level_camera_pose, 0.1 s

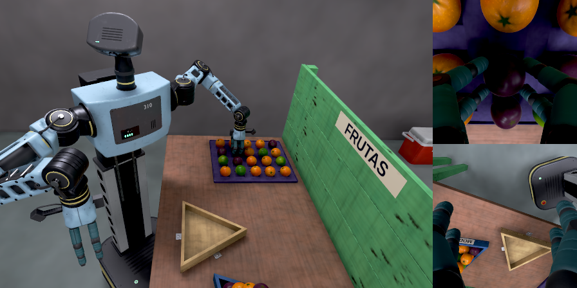R -275 604 412, 0 100 0, -44 0 90, 112, tips 19 -66 131, 19 66 131, -19 66 131, -19 -66 131. L 182 877 1189, 0 100 -1, 10 -1 -100, 35, tips 19 25 131, 19 -26 131, -19 -27 131, -19 26 131. Base. Camera 928, 5 58 81, 100 -8 0
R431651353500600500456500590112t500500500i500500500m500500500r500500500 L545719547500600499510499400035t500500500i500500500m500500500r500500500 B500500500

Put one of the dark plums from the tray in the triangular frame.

L545709543500600499510499400020t500496499i500506499m500506499r500494499
